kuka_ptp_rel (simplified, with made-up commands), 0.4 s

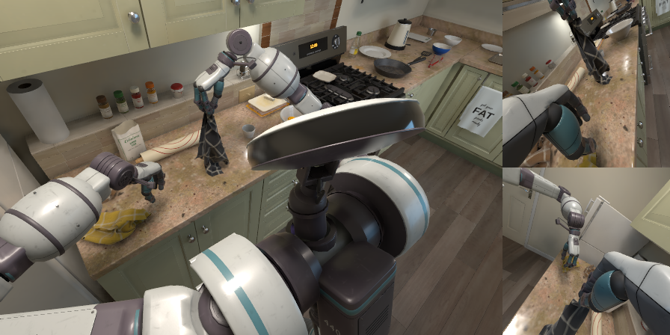R joints 94 38 -42 97 102 -91 -28, 686 -108 1256, 1 10 -100, 8 99 10, 0, tips 24 49 154, 31 61 155, 10 63 156. L joints 114 66 -95 126 77 -52 19, 601 175 1058, 1 0 -100, -71 71 -1, 38, tips 21 -29 153, 30 -87 155, 6 -87 154. Torso joints 488. Base. Camera -66 287 1796, 55 -45 -71, -60 -80 4

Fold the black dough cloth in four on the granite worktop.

R: PTP_REL {A1 0.42, A2 -0.26, A3 0.11, A4 -0.29, A5 0.08, A6 -0.07, A7 0.87}
R: GRIP(0.2)
L: GRIP(37.6)
